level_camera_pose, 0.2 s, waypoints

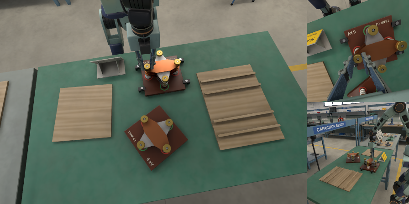R -40 490 333, 0 100 -1, 99 0 12, 26. Base. Camera 602, -3 94 33, 100 3 0
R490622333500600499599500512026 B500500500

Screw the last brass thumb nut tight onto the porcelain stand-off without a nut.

R490623333500600499598500518039
